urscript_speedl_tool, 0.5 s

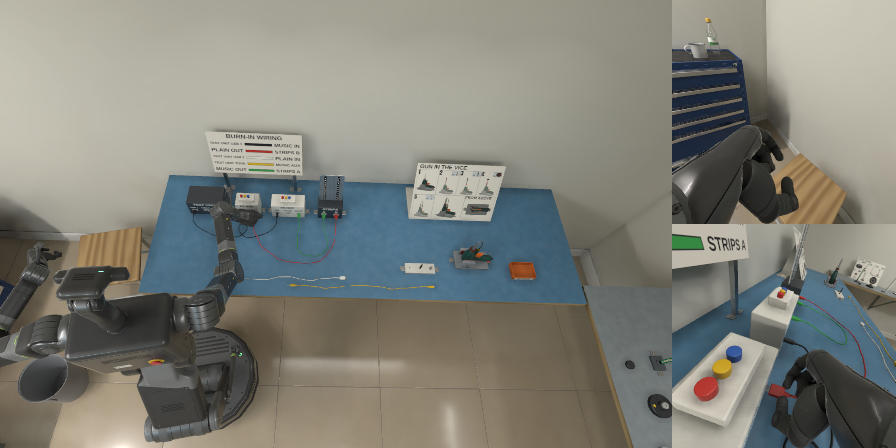R -315 1676 965, 3 94 35, 100 0 -8, 4, tips 18 33 106, 18 60 108, 7 45 63, -10 43 56, -22 42 51. L -1091 1540 700, 17 77 62, 97 0 -26, 13, tips 17 -27 107, 17 -67 108, 7 -44 74, -10 -40 66, -22 -39 59. Base. Camera 1710, 5 87 49, 100 -5 0

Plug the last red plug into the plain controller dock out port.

speedl(in_tool([0.000, 0.000, 0.000, 0.00, 0.00, 0.00]), a=5) # right
rq_move(254) # right
set_thumb([0.002, 0.020, -0.010]) # right
set_index([0.004, -0.019, -0.012]) # right
set_middle([0.000, 0.000, 0.000]) # right
set_ring([0.000, 0.000, 0.000]) # right
set_little([0.000, 0.000, 0.000]) # right
speedl(in_tool([0.000, 0.000, 0.000, 0.00, 0.00, 0.00]), a=5) # left
rq_move(219) # left
set_thumb([0.000, 0.000, 0.000]) # left
set_index([0.000, 0.000, 0.000]) # left
set_middle([0.000, 0.000, 0.000]) # left
set_ring([0.000, 0.000, 0.000]) # left
set_little([0.000, 0.000, 0.000]) # left
set_base([0.000, 0.000, 0.000])
